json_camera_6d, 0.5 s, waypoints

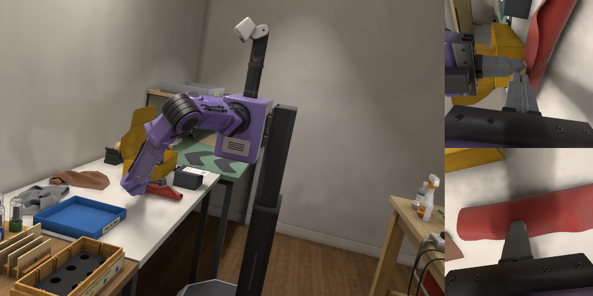R -307 130 1461, -16 96 22, 97 19 -13, 0. L -312 130 1409, -6 6 100, -21 98 -8, 2. Base. Camera 554, 17 -96 -22
{"right": {"position": [-0.307, 0.130, 1.461], "rotation": [0.164, -0.190, 0.968, 0.973, 0.194, -0.127], "gripper": 0.000}, "left": {"position": [-0.312, 0.130, 1.409], "rotation": [0.977, 0.210, 0.045, -0.207, 0.975, -0.076], "gripper": 0.002}, "base": [0.000, 0.000, 0.000]}

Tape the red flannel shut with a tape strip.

{"right": {"position": [-0.307, 0.133, 1.461], "rotation": [0.164, -0.189, 0.968, 0.973, 0.194, -0.127], "gripper": 0.003}, "left": {"position": [-0.312, 0.130, 1.409], "rotation": [0.977, 0.210, 0.045, -0.207, 0.976, -0.075], "gripper": 0.003}, "base": [0.000, 0.000, 0.000]}
